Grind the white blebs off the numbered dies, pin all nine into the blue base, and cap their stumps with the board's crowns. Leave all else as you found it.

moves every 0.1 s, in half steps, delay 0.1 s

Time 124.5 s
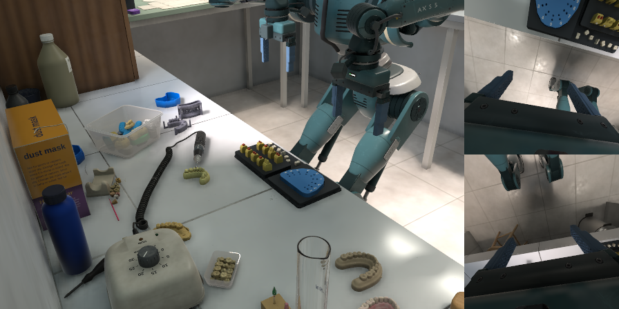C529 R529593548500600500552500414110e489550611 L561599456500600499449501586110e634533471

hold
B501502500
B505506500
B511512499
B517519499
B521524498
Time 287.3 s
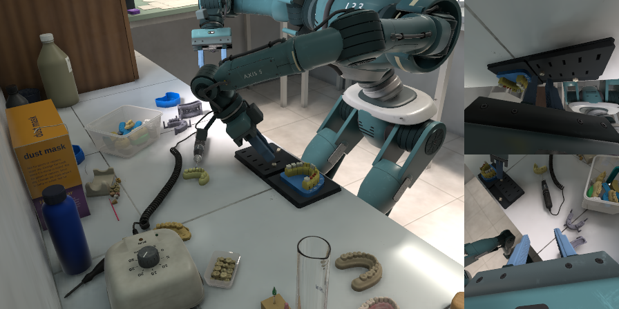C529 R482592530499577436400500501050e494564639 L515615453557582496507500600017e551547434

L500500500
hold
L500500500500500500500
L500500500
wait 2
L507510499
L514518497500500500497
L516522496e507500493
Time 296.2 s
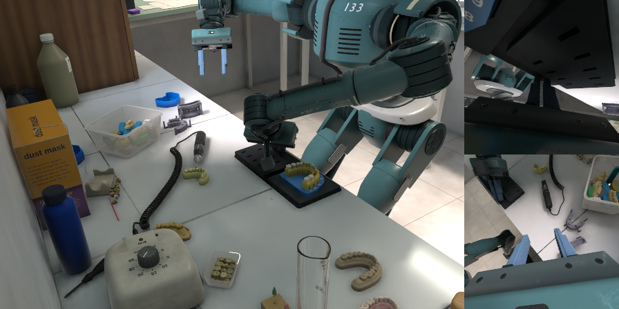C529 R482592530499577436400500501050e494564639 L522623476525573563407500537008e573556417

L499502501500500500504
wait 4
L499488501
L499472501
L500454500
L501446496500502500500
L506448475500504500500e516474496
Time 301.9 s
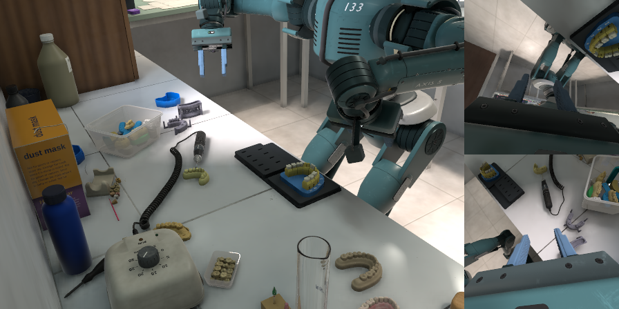C529 R482592530499577436400500501050e494564639 L562592425539573556418500558050e613549410

hold
hold
hold
hold
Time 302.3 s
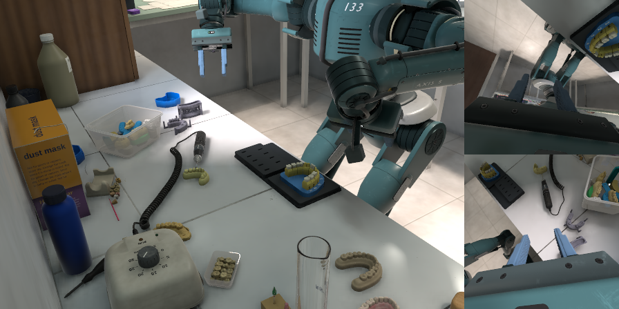C529 R482592530499577436400500501050e494564639 L562592425539573556418500558050e613549410

done
